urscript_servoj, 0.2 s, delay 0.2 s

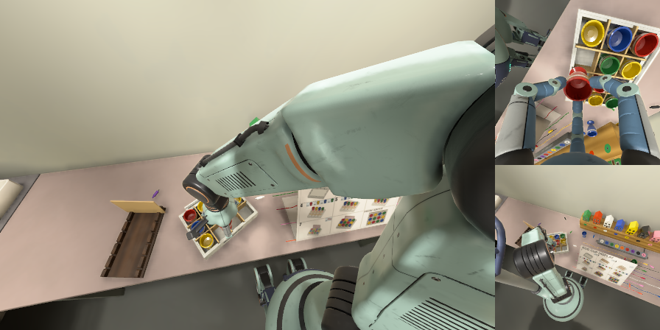R joints -45 4 130 -11 41 43, 228 236 158, 0 -2 -100, 98 18 0, 39, tips 0 -27 146, 25 14 146, -24 14 146. Torso joints 246. Base. Camera 47 197 685, 59 -11 -80, -18 -98 0
servoj([-0.7910, 0.0615, 2.2709, -0.1943, 0.7134, 0.7560])
rq_move(184)
set_thumb([0.000, -0.027, 0.146])
set_index([0.025, 0.014, 0.146])
set_middle([-0.024, 0.014, 0.146])
set_torso([0.246])
set_base([0.000, 0.000, 0.0000])

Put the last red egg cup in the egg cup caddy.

servoj([-0.8315, 0.1432, 2.2336, -0.2031, 0.6684, 0.8066])
rq_move(211)
set_thumb([0.000, -0.011, 0.140])
set_index([0.007, 0.004, 0.138])
set_middle([-0.005, 0.000, 0.137])
